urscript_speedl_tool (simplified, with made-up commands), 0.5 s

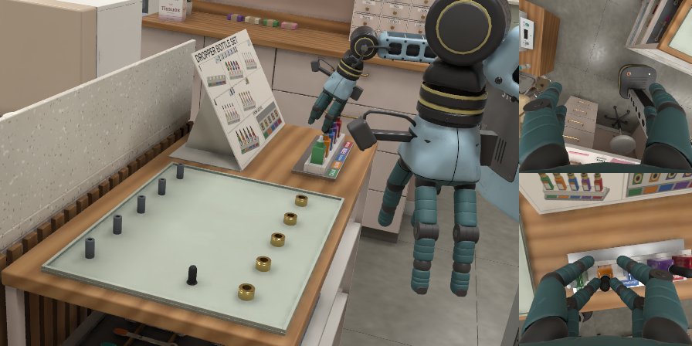R 206 480 1572, -31 94 14, 40 0 92, 29, tips 19 -22 131, 19 23 131, -19 12 133, -19 -14 133. L 192 297 582, 0 100 0, -6 0 100, 112, tips 19 66 131, 19 -66 131, -19 -66 131, -19 66 131. Base. Camera 1459, 4 38 93, 99 -10 0

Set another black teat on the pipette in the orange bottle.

right: speedl(in_tool([0.000, -0.001, 0.001, 0.00, 0.00, 0.00]), a=5)
right: rq_move(244)
right: set_thumb([0.000, 0.032, -0.002])
right: set_index([0.000, -0.022, 0.000])
right: set_middle([0.000, 0.033, 0.003])
right: set_ring([0.000, -0.034, 0.003])
left: speedl(in_tool([0.000, 0.000, 0.000, 0.00, 0.00, 0.00]), a=5)
left: rq_move(0)
left: set_thumb([0.000, 0.000, 0.000])
left: set_index([0.000, 0.000, 0.000])
left: set_middle([0.000, 0.000, 0.000])
left: set_ring([0.000, 0.000, 0.000])
set_base([0.000, 0.000, 0.000])
